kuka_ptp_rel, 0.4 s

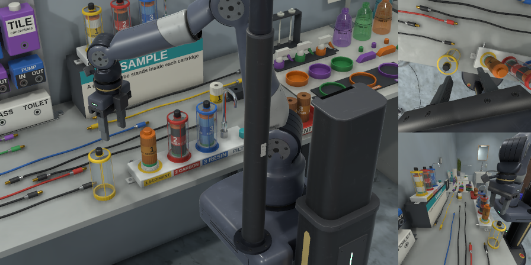R joints -49 22 89 0 69 -158, 333 312 991, 1 0 -100, 45 -89 0, 55. Torso joints 461. Base. Camera -965 821 1949, 70 -41 -58, -52 -86 -2

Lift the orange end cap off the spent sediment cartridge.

PTP_REL {A1 9.05, A2 -6.45, A3 10.34, A4 0.24, A5 -4.07, A6 2.24}
GRIP(40.0)
